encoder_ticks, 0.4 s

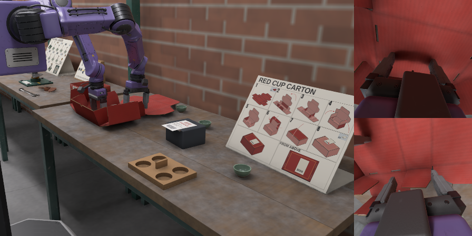R joints 98 18 46 78 -48 -65 -25, 534 -128 62, -7 0 -100, 100 -1 -7, 94. L joints 108 -7 30 96 -59 -34 88, 426 32 15, 5 0 -100, -2 -100 0, 94. Torso joints 807. Base. Camera -325 -1426 509, 62 72 -31, 76 -65 2
3168,2257,2575,2932,1501,1308,1765,94,3280,1970,2387,3138,1373,1666,3046,94,807,0,0,2048

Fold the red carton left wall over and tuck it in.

3255,2296,2552,3074,1496,1317,1825,94,3267,1965,2380,3125,1367,1672,3047,94,805,0,0,2048
